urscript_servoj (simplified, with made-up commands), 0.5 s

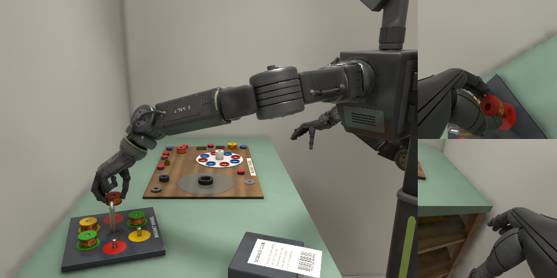R joints -10 12 -7 135 12 -71 23, 430 -146 13, 20 29 -93, 98 -5 20, 81, tips 13 -10 103, 18 89 104, 3 90 105, -11 90 102, -24 88 86. L joints 78 104 -95 81 64 -49 57, 325 738 74, 1 -1 -100, -42 -91 0, 28, tips 13 -19 104, 20 -60 105, 4 -61 105, -9 -36 47, -19 -35 43. Torso joints 714. Base. Camera -411 1044 430, 75 -61 -27, -63 -77 -1
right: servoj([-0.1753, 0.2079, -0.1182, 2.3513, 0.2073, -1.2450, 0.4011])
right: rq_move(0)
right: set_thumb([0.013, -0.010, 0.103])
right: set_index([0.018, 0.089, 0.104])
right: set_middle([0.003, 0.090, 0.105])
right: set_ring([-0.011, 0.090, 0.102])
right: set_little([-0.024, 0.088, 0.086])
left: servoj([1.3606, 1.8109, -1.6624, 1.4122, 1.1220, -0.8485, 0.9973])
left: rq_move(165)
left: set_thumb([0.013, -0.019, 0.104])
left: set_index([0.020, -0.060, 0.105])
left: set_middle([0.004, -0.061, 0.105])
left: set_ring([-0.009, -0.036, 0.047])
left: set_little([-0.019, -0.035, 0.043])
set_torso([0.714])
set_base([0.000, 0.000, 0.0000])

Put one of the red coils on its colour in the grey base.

left: servoj([1.3410, 1.7946, -1.6942, 1.3798, 1.1082, -0.8141, 1.0409])
left: rq_move(212)
left: set_thumb([0.015, -0.045, 0.095])
left: set_index([0.018, -0.047, 0.102])
left: set_middle([0.004, -0.048, 0.101])
left: set_ring([-0.009, -0.037, 0.047])
left: set_little([-0.018, -0.035, 0.043])
set_base([0.000, 0.000, -0.0003])
